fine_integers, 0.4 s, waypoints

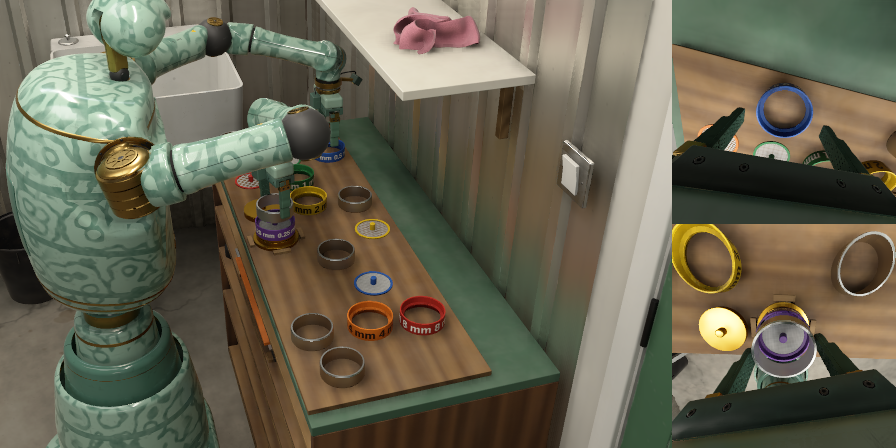R 386 1 108, 1 -1 -100, 27 -96 1, 82. L 611 358 79, -1 0 -100, 2 -100 0, 104. Base. Camera 76 -1545 1076, 23 80 -55, 96 -28 0
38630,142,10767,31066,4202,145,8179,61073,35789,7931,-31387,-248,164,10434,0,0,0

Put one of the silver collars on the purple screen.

38604,161,10803,31071,4206,144,6982,61136,35693,7710,-31351,-242,83,10434,17,19,6
